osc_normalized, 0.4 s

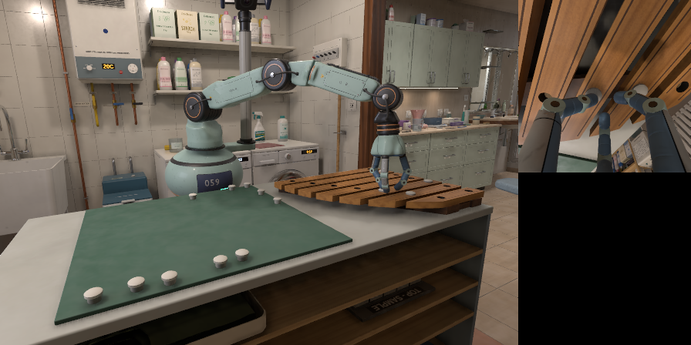R 609 362 60, 8 0 -100, 100 0 8, 30, tips 0 -20 144, 21 12 146, -22 12 147. Base. Camera 1199 -333 294, -88 42 -21, 43 90 -3

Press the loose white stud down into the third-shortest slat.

[0.055, -0.184, 0.244, 0.000, 0.000, 0.000, 0.37, 0.000, -0.035, 0.001, 0.010, 0.007, 0.003, -0.006, 0.003, 0.000, 0.002, 0.001, 0.000]
